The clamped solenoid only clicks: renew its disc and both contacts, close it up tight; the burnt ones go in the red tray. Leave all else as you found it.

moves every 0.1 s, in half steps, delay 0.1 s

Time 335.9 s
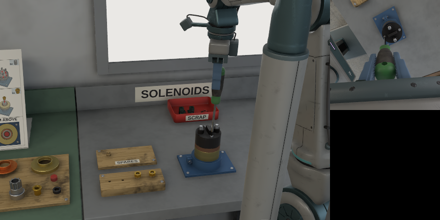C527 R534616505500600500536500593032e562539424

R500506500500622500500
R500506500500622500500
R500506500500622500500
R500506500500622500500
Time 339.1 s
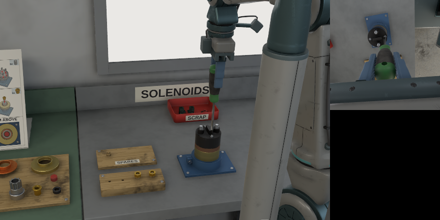C527 R534615505500600500533500405032e562539423

R500498500500380500500
R500500500500380500500
R500500500500380500500
R502500500500380500500
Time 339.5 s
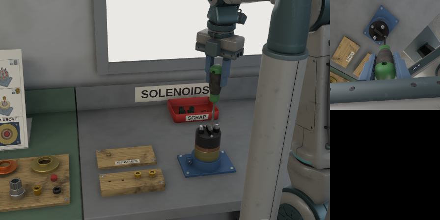C527 R534615505500600500592500460032e562539424

R502498500500380500500
R500500500500380500500
R500500500500380500500
R500500502500380500500
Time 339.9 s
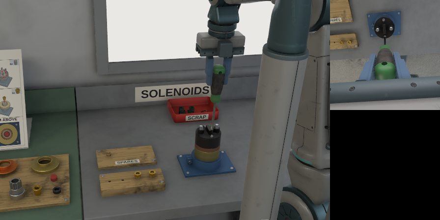C527 R534615505500600499587500550032e563539424

R500500502500380500500e494500499
R500500500500380500500
R498498498500378500500
R502498500502380500500
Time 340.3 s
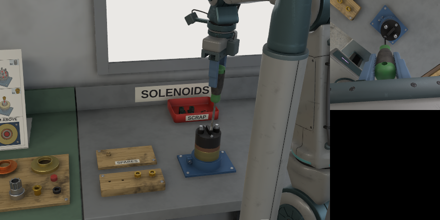C527 R534615505500600499531501595032e562539424

R502498502502380500500
R500500500500382500500
R498500500500390500500
R500500500500404500500
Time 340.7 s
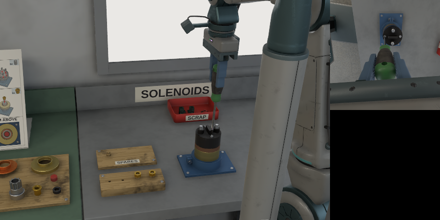C527 R534615505500600499446501584032e562539424

R500502500500440500500
R500506500500474500500
R500510500
R502510500500506500500
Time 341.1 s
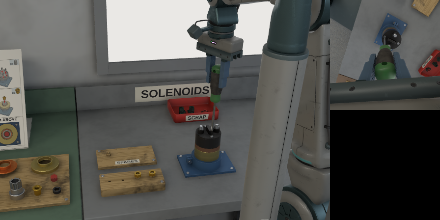C527 R534616505500600499431501573032e562539424

R500506500500536500500
R500506500500572500500
R500506500500600500500
R500504500500614500500
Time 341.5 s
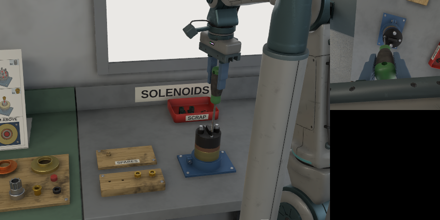C527 R534616505500600500475500597032e562539424

R500506500500620500500
R500506500500622500500
R500506500500624500500
R500504500500624500500
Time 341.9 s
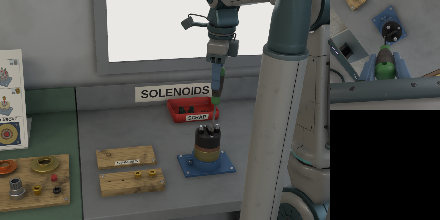C527 R534616505500600499555500583032e562539424

R500506500500622500500
R500506500500622500500
R500504500500622500500
R500504500500622500500
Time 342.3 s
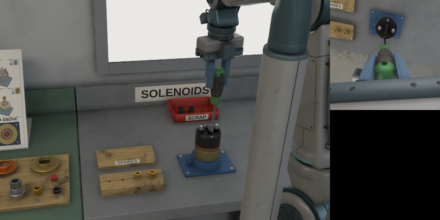C527 R534616505500600499597500526032e562539424

R500504500500622500500
R500506500500622500500
R500506500500622500500
R500506500500622500500
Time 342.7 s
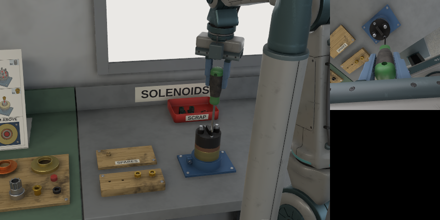C527 R534616505500600499585499447032e561539424

R500506500500622500500
R500506502500622500500
R500506500500622500500
R500506500500622500500
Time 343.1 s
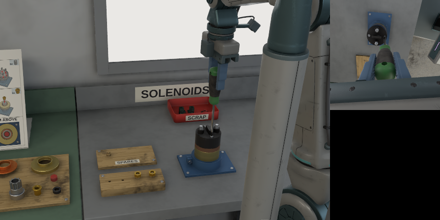C527 R534616505500600499518499402032e561539424

R500506500500622500500e490502497
R498506502500622500500
R498504500500612498500
R500504500500598500500
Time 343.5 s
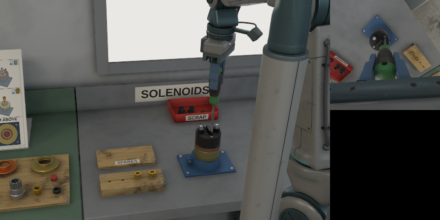C527 R534616505500600499441500419032e560539423

R500504500500562500500
hold
hold
hold
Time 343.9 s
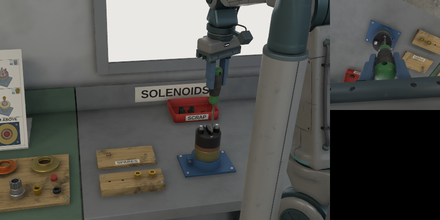C527 R534616505500600500422500438032e560539423

hold
R500496500
R500490500500496500500
R502488500500466500500
R502494500500430500500
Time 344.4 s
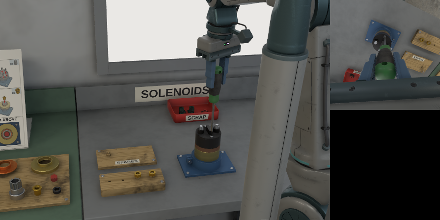C527 R534615505500600500427500432032e560539423

R500498500500400500500
R500500500500386500500
R502498500500382500500
R502500500500380500500
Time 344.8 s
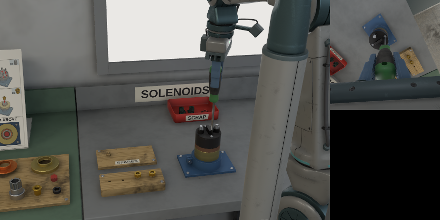C527 R534615505500600500502500400032e561539423

R500500500500380500500
R500500500500380500500
R500498500500380500500
R500498500500380500500
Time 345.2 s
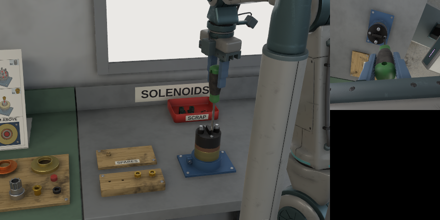C527 R534615505500600500568500427032e561539423

R500500500500380500500
R500500500500380500500
R502500500500380500500
R502500500500380500500
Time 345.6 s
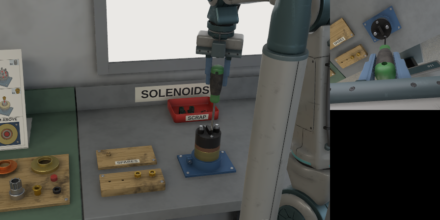C527 R534615505500600500600500501032e562539423

R500500500500380500500
R500500500500380500500
R500498500500378498500
R500498500500380498500
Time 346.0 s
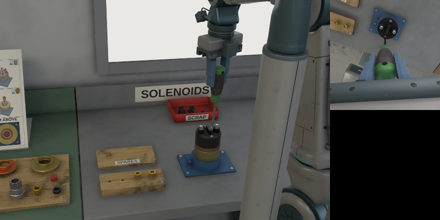C527 R534615505500600500567500574032e562539424

R500500500500380500500
R500500502500380500500
R500500502500380500500
R500498500500382500500
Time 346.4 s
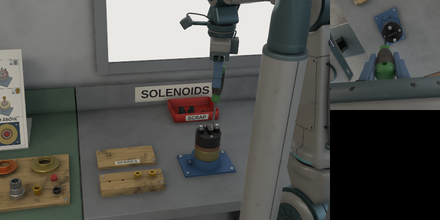C527 R534615505500600499481501598032e562539424

R500500500500390500500
R500500500500404500500
R500504500500440500500
R500506500
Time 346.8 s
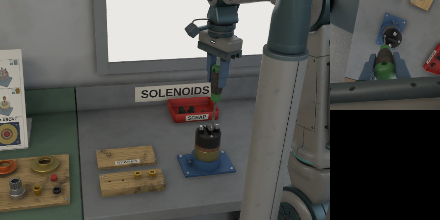C527 R534615505501600499433501574032e562539424

R502508500500496500500
R500510500500506500500
R500508500500536500500
R500506500500570500500
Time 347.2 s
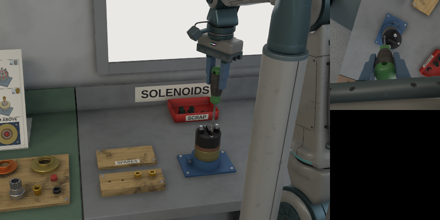C527 R534616505500600499438501579032e562539425

R502504500500600500500
R500504500500614500500
R500504500500620500500
R500504500500622500500
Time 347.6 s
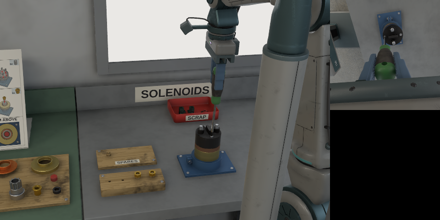C527 R534616505500600499516501599032e562539424

R500504500500622500500
R500504500500622500500
R500504500500622500500
R500504500500622500500
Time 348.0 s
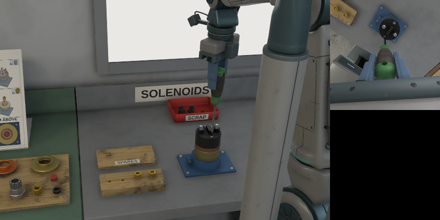C527 R534616505500600499578500563032e562539424

R500504500500622500500
R500504500500622500500e492500497
R500504500500622500500
R500504500500622500500
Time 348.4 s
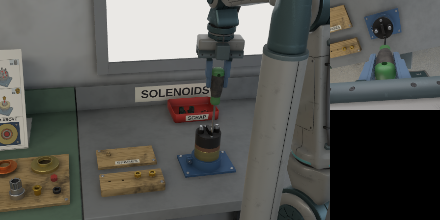C527 R534616505500600499599500485032e561539424

R500504500500622500500
R500506500500622500500
R500504500500622500500
R500504500500622500500
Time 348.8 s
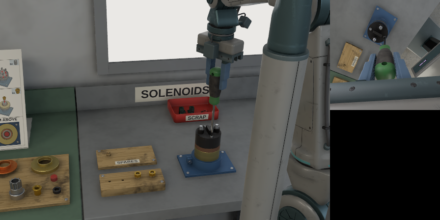C527 R534616505500600499556499417032e561539424

R500504500500622500500
R498504500500622498500
R500504500500622500500
R500504502500622500500
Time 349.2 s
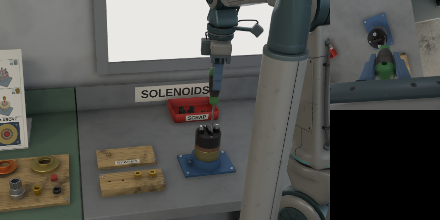C527 R534616505500600499477499403032e560539424

R500504500500612500500
R500504500500596498500
R500504500500562500500
hold
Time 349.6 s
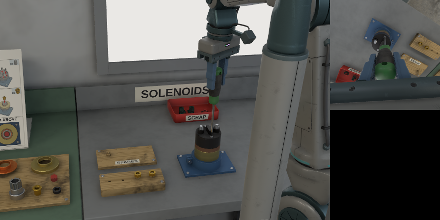C527 R534616505500600500422500437032e560539424

R500504500500506500500
hold
hold
R500496500
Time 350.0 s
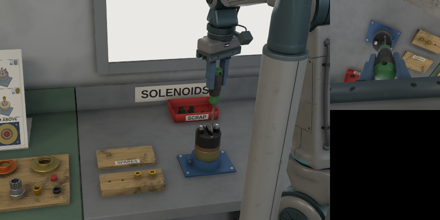C527 R534616505500600500422500438032e560539424

R500490500500494500500
R500488500500464500500
R502494500500430500500
R502498500500402500500
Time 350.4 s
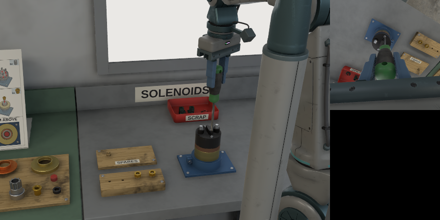C527 R534615505500600499445500417032e561539423

R500500500500388500500
R500498500500380500500
R500500500500380500500
R500500500500380500500
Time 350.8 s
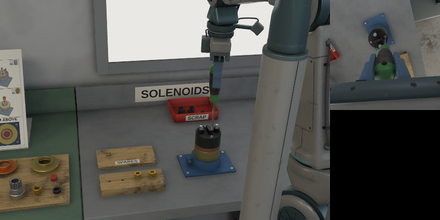C527 R534615505500600500523499403032e561539423

R500500500500380500500
R500498500500380500500
R502498500500380500500
R502500500500380500500
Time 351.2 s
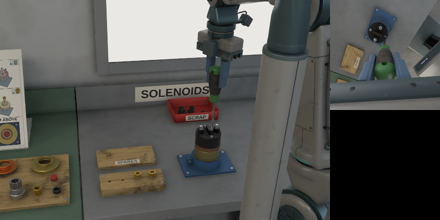C527 R534615505500600500587500451032e562539424

R502500500500380500500
R500500500500380500500
R500500500500380500500
R500500500500380500500
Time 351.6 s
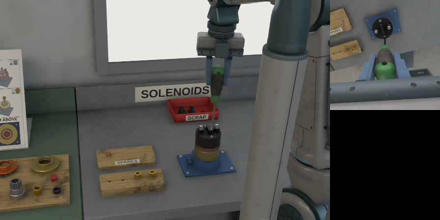C527 R534615505500600500595500531032e562539424

R500500500500380500500
R500498500500380500500
R500498500500380500500
R500500502500378500500
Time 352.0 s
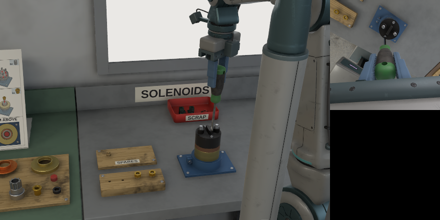C527 R534615505500600499551501586032e562539424

R500500500500378500500
R500500500500380500500
R500498500502382500500
R500500500502390500500
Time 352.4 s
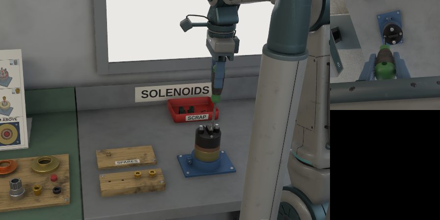C527 R534615505500600499470501596032e563539424

R500500500500404500500
R500502500500440500500
R500506500
R500510500e492500499
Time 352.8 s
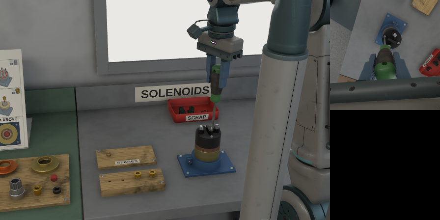C527 R534616505500600500432500573032e563539424

R500510500500504500500
R500508500500526500500
R500504500500556500500
R502504500500588500500
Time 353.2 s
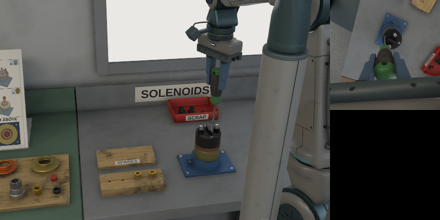C527 R534616505500600500445500584032e562539424

R500504500500610500500
R500504500500620500500
R500504500500622500500
R500504500500622500500
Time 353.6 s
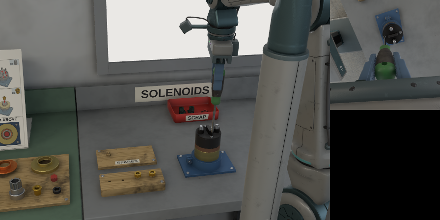C527 R534616505501600499529500596032e561539424

R500504500500622500500
R502504500500622502500
R500504500500622502500
R500504500500622500500
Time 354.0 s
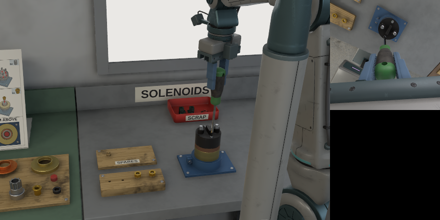C527 R534617505500600499590500543032e561539424

R498504500500622500500
R500504500500622500500
R500504500500622500500
R500504500500622500500
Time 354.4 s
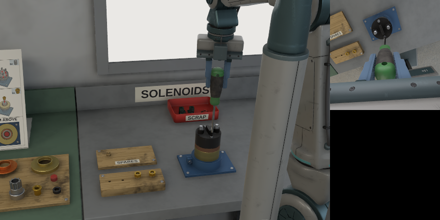C527 R534617505500600499593499463032e561539424

R500504500500622500500
R500504500500622500500
R500504500500620500500
R500504500500604500500
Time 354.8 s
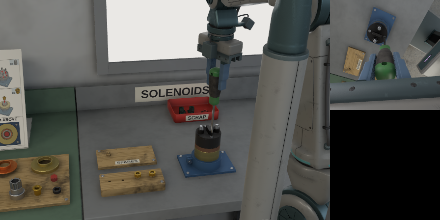C527 R534617505500600499546499411032e561539424

R500504500500584500500
R500504500500550500500
R500504502500522500500
hold
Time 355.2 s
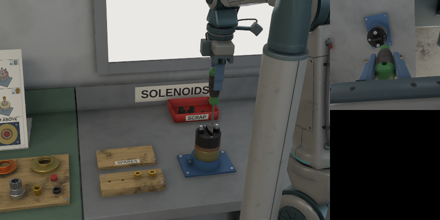C527 R534617505500600499510499401032e561539424

hold
R502492500
R500476500
R500456500502500500500
R494438503502490502500
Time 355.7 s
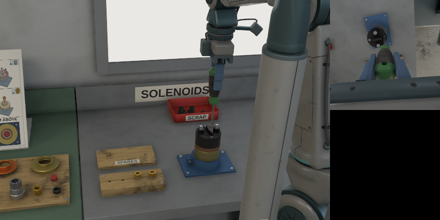C527 R533616505500600499509499400032e561539423

R478458515501464506500
R457488535499436508500e468510529
R440510547503414510500
R432520548506402511500
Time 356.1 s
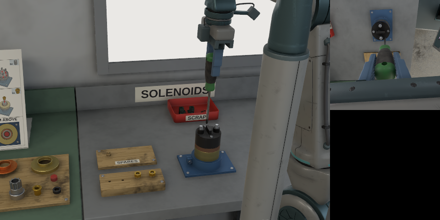C527 R526609511495600500546502411032e557541428

R433528550510398513500
R433532552510398513500
R433536550514398512500
R435538550516398512500
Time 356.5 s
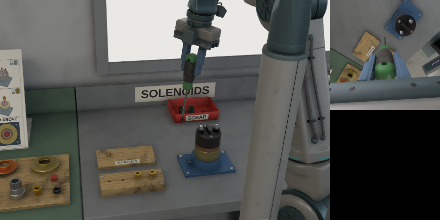C527 R514614520488599500588511454032e550545439

R436542548518398513500
R438544548520398513500
R438546546522398513500
R440548545524400513500
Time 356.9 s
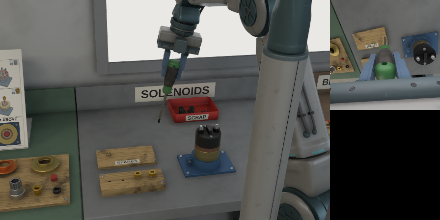C527 R501622529479598500595520524032e546551450

R442552543526400512500
R446556542530402514500
R447558540532402513500
R451560538534404513500e494540553
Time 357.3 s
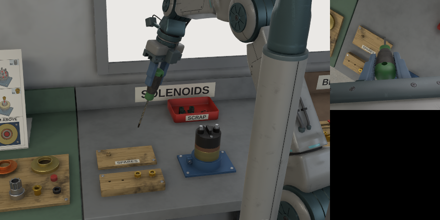C527 R490633538470595500555517582032e545559462

R458558532530416510500
R467554523525436508500
R482540513515462506500
R495528505
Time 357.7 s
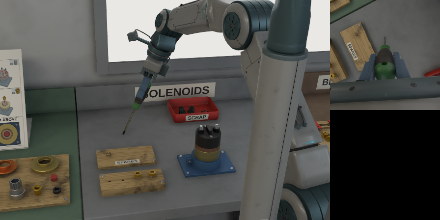C527 R482645544463593500505502600032e544565470

R500514500
hold
hold
hold
